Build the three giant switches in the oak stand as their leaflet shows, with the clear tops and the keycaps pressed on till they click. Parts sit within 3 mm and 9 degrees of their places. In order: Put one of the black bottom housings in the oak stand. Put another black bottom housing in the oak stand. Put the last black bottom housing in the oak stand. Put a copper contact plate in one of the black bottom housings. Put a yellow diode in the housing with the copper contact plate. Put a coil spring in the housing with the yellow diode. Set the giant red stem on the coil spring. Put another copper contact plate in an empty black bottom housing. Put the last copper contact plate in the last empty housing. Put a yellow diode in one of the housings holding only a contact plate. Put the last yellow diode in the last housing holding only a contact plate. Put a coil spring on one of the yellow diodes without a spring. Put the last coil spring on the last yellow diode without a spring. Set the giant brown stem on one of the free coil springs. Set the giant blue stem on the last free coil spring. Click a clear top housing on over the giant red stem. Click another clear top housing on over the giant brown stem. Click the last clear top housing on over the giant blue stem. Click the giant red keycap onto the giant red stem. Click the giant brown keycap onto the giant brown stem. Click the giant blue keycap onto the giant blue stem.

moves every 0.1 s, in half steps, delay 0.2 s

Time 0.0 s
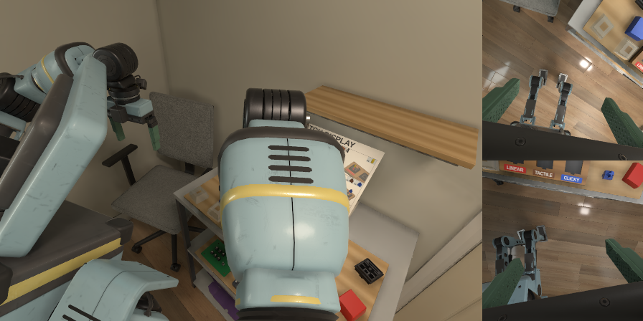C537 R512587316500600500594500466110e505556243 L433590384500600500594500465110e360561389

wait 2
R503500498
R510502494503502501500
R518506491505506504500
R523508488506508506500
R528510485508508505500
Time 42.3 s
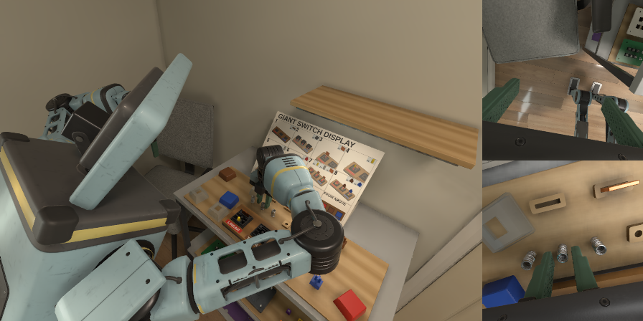C537 R528657392500600501574501433025e542598315 L411637444501600501573500432110e337600455

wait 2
R500490500
R500476500
R499450498
R492432495
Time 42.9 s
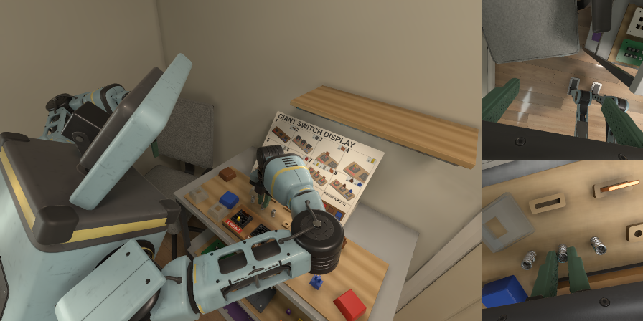C537 R528657392499600501574501433014e542597315 L411637444501600501573500432110e337600455

R476436480e497468483
R455454462e499470472
R437476442e503482463
R426494433e505492462
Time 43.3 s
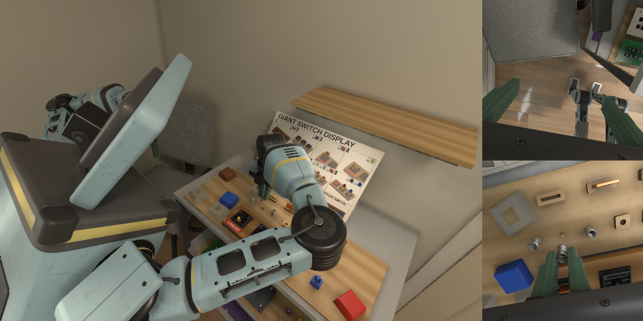C537 R526645390500600501574501433014e542592314 L411637444501600501573500432110e337600455

R436510441e504494467
R451520457
R472526477
R490524492
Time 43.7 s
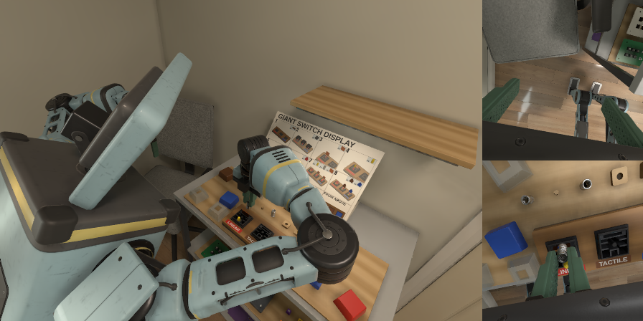C537 R512642377500600501574501433014e542589306 L411637444501600501573500432110e337600455

R499514498
R500506500
hold
hold
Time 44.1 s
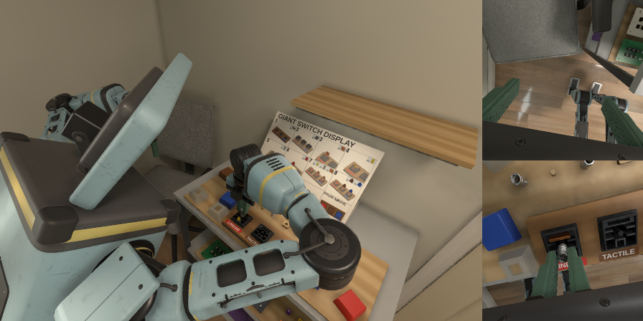C537 R508647374499600501574501433014e543591305 L411637444501600501573500432110e337600455

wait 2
R500502500
R498506501
R498508501
R500510500
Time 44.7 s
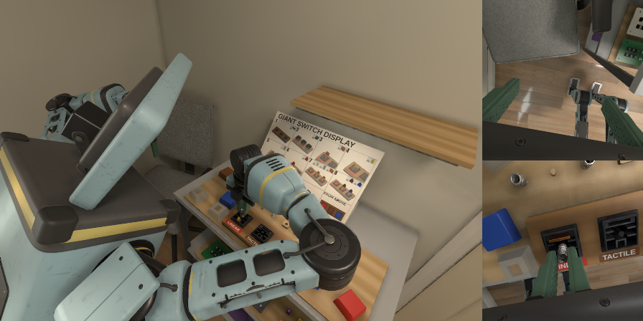C537 R508647374499600501574501433014e543591305 L411637444501600501573500432110e337600455

R500512500
R500512500
R500510500
R500510500
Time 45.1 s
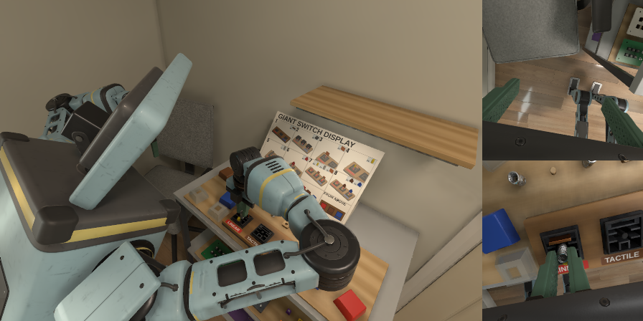C537 R508650374499600500574501433014e543592305 L411637444501600501573500432110e337600455

R500512500
R500512500
R500512500
R500508500
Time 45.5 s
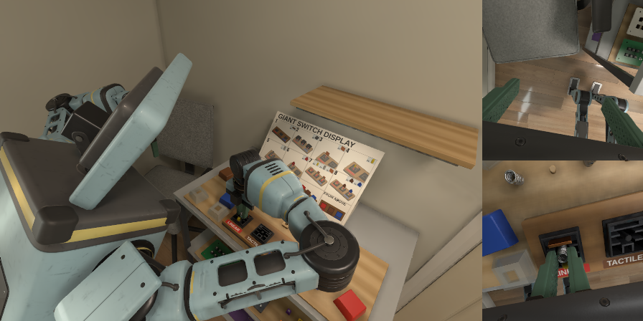C537 R508652374499600501574501433014e544593305 L411637444501600501573500432110e337600455

hold
hold
R502500499500498500508
hold
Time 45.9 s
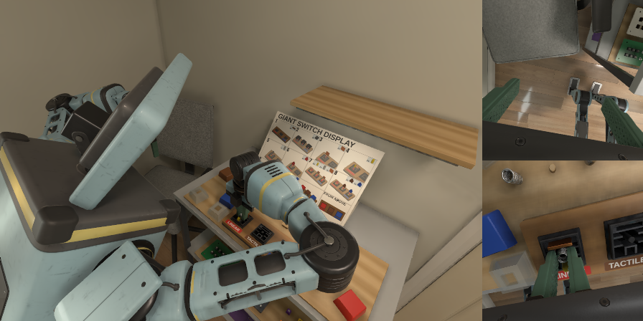C537 R508653374499600501574501433014e544594305 L411637444501600501573500432110e337600455

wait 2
R501498502
R500486500
R502474499
R510472494
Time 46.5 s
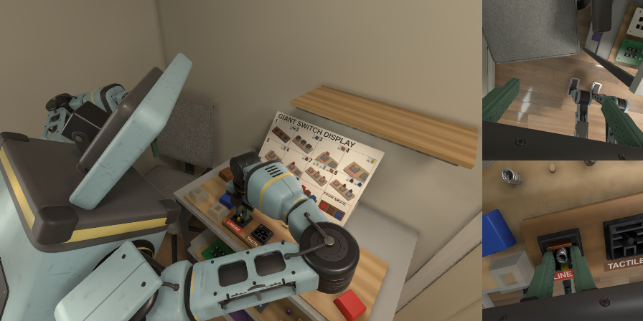C537 R508653374499600501575501433022e544594305 L411637444501600501573500432110e337600455

R527480486500500500515
R560490468e505506447
R589498450e506512421
R606500440e504520414
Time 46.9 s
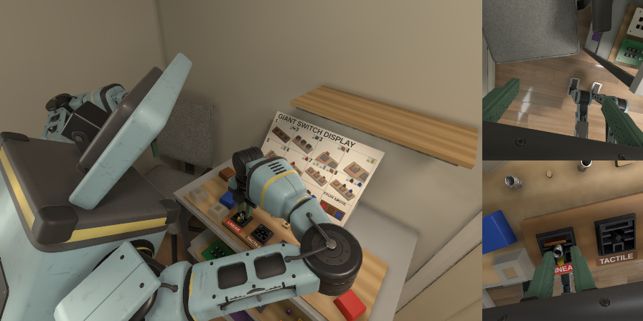C537 R511648373499600501575501433023e544593302 L411637444501600501573500432110e337600455

R612500439e499524418
R612500439498502501500e496522428
R612502439e493518434
R615500439e491514442
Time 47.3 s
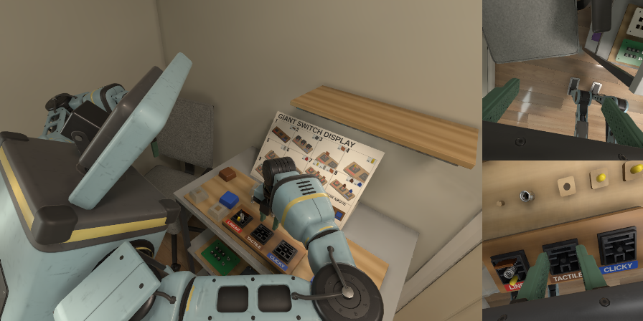C537 R532648361499600501575501433037e545596285 L411637444501600501573500432110e336600455

R613500440e492514456
R609500441e493514465
R600500446e494510475
R572500461e496504486
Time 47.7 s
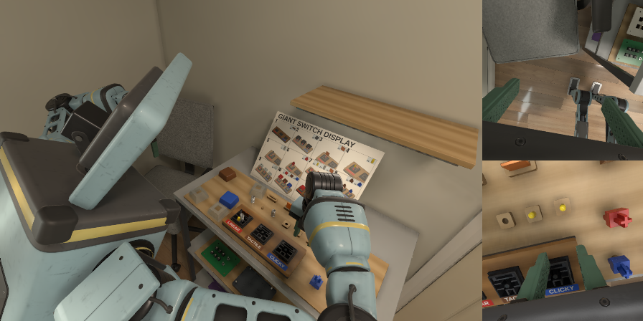C537 R557648348499600501574501433037e543600272 L411637444501600501573500432110e336600455

R543500478
R518500491
hold
hold
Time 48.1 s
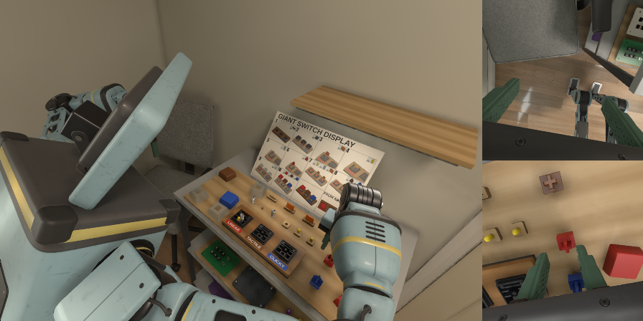C537 R573648339499600500574501433037e542601269 L411637444501600501573500432110e336600455

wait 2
R501502502
R501504502
hold
R500506500
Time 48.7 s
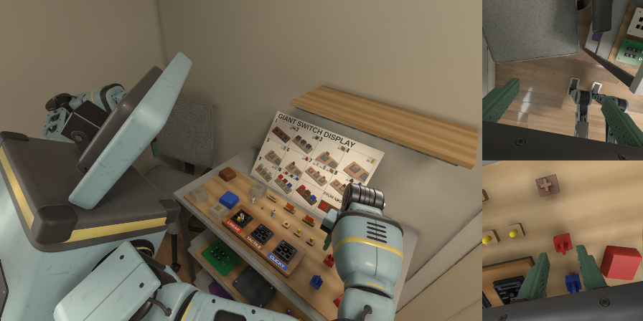C537 R574648339500600500574500433037e542601269 L411637444501600501573500432110e336600455

R500514500
R500524500
R502534499
R502540499
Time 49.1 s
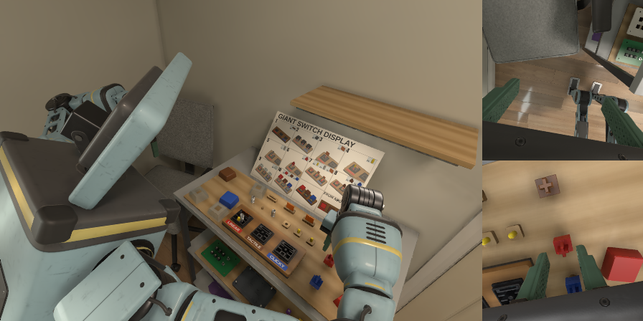C537 R574650339500600500574500433037e542602269 L411637444501600501573500432110e336600455

R500536500
R500526500
R500514500
R500506500500500500486
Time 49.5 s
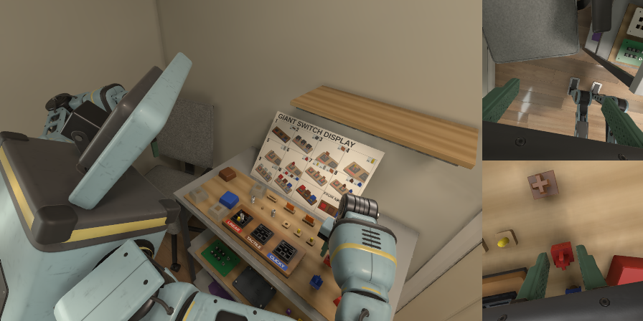C537 R574657339500600500574500433037e542604269 L411637444501600501573500432110e336600455

hold
hold
hold
R500496500500500500495
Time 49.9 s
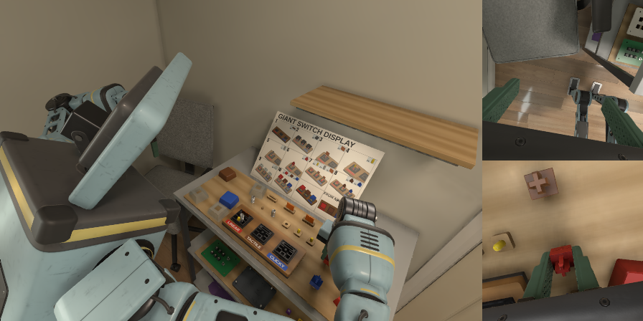C537 R574659339500600500574500433027e542605269 L411637444501600501573500432110e336600455

R500486500
R500470500
R498446501
R493430504e498476504
R472442515e499478505
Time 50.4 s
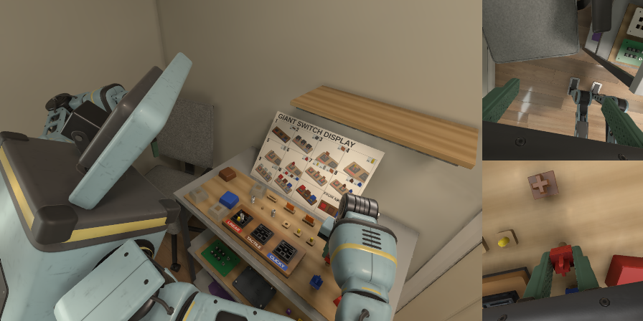C537 R574655339500600500574500433027e542604269 L411637444501600501573500432110e336600455

R445468529e500484507
R418490545e503488517
R399498557e506488529
R389500560e507490535
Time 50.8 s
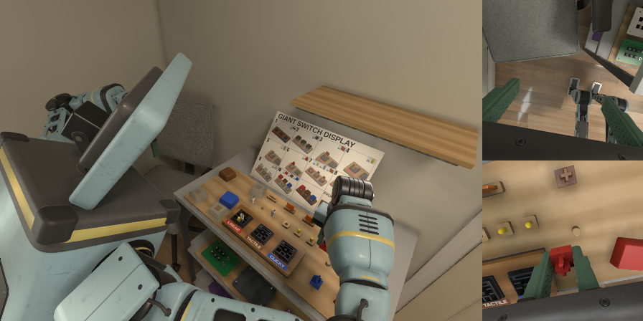C537 R566645343500600500574500433027e542600270 L411637444501600501573500432110e337600455

R389500560e508484547
R389500560501498502500e507482554
R389500560e505476565
R388500559
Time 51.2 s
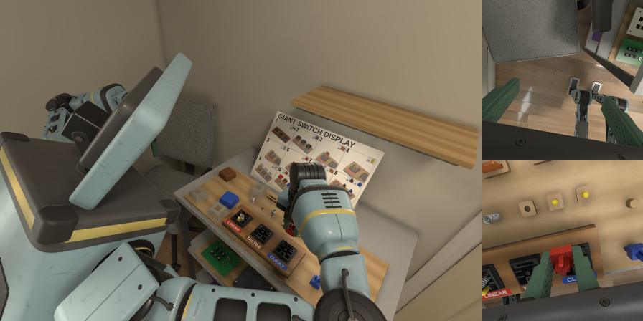C537 R542645356500600500574500433027e544597278 L411637444501600501573500432110e337600455

R391500559
R398500555
R413502549
R445506529e491484547
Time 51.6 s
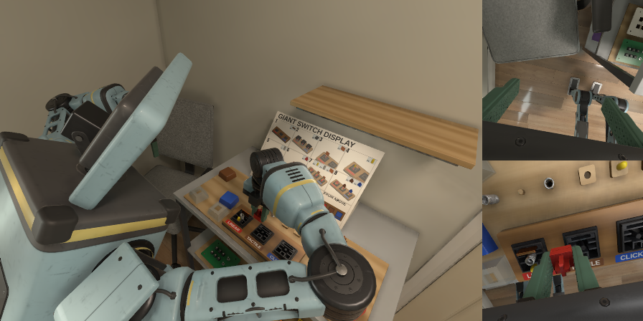C537 R519645369499600500574501433027e544593293 L411637444501600501573500432110e337600455

R475510513e495490519
R493506504e499498505
Re501504502
hold
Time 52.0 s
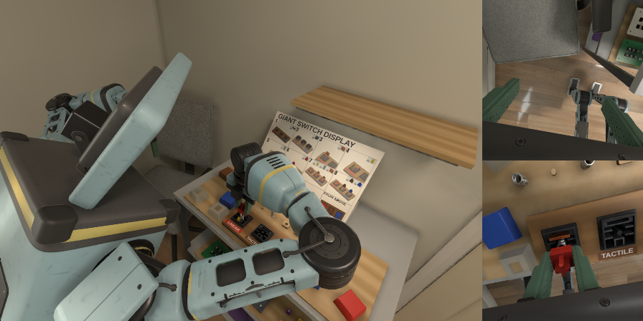C537 R508646374499600500574501433027e543590305 L411637444501600501573500432110e337600455

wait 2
R502502499
hold
R500506500
R500508500
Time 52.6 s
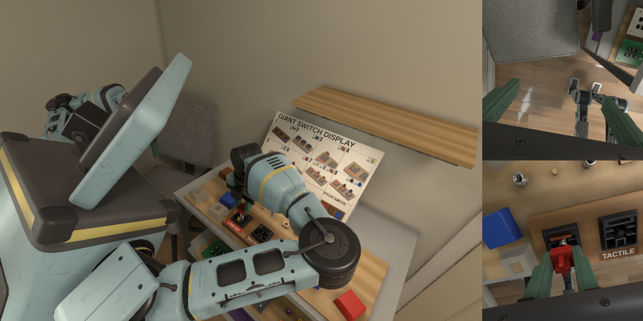C537 R508646374499600500574501433027e543590305 L411637444501600501573500432110e337600455

R500510500
R500510500
R500512500
R500510500
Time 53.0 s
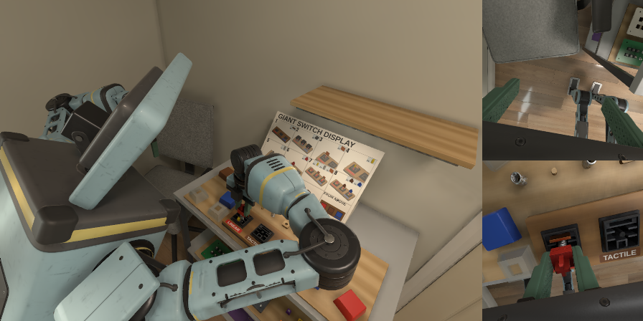C537 R508648374498600500574501433027e543591305 L411637444501600501573500432110e337600455

R500510500
R500510500
R500512500
R500512500
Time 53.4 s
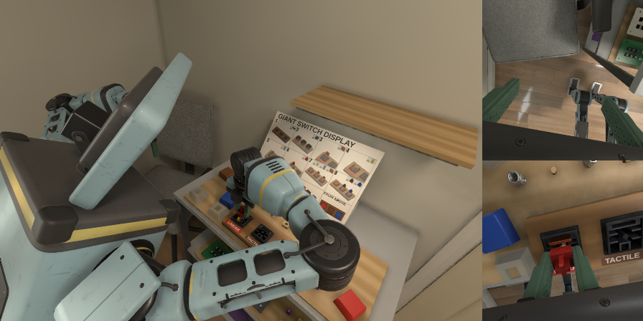C537 R508650374499600500574501433027e543592305 L411637444501600501573500432110e337600455

R500508500
hold
hold
R500500500502500499510
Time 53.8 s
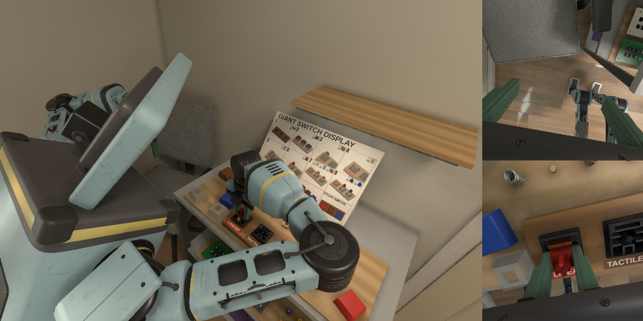C537 R508652374499600500574501433027e544593305 L411637444501600501573500432110e337600455

R500500500502500499508
hold
hold
R502498499
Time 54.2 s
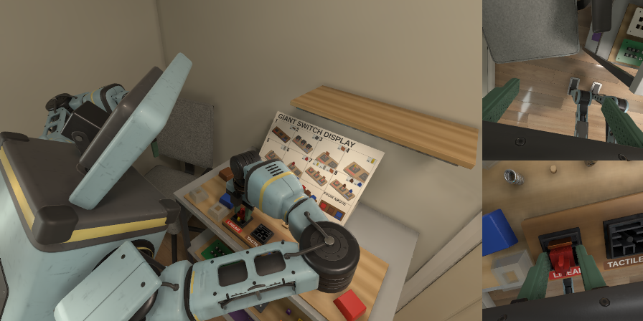C537 R508652374499600501574501433035e544593305 L411637444501600501573500432110e337600455

R502486499
R500470500
R498452501
R504442502498500501505
R519458507
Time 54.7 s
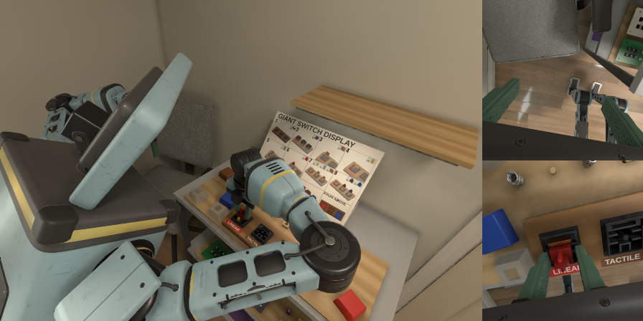C537 R508649374499600501574501433035e543592305 L411637444501600501573500432110e337600455

R542482514e497492499
R575498527e500500500
R602500536
R615506542
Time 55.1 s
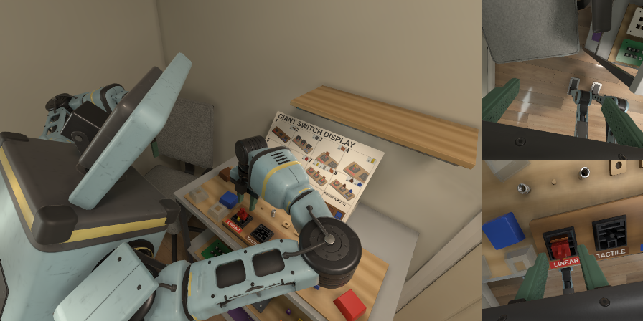C537 R513641376499600500574501433040e543589304 L411637444501600501573500432110e337600455

R619512545
R618534543501500497500e499520533
R607554538
R578554528
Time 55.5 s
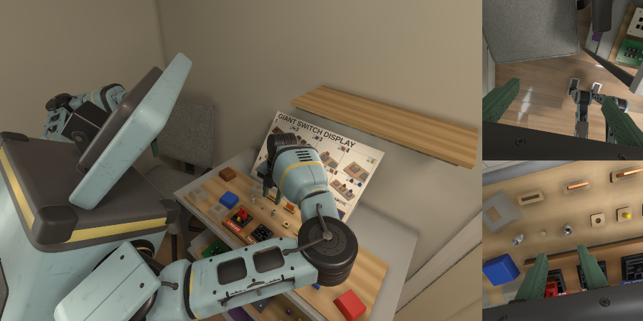C537 R536642385498600500574501433040e543592308 L411637444501600501573500432110e337600455

R545540517
R519518507
R504506502
hold
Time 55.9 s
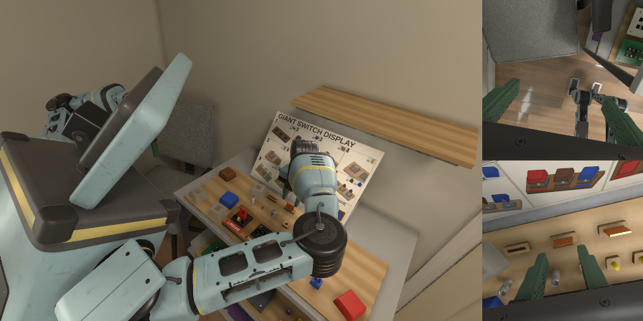C537 R553652391499600500574501433040e543597314 L411637444501600501573500432110e337600455

hold
hold
R501510502500502500500
R501520502
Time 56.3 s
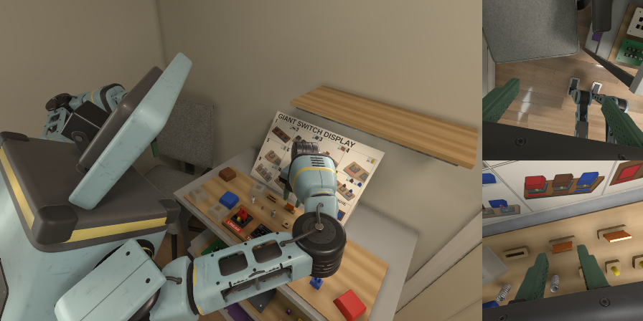C537 R553652391499600501574501433040e543598314 L411637444501600501573500432110e337600455

R500524500
R500522500
R500514500
R500506500500500500487
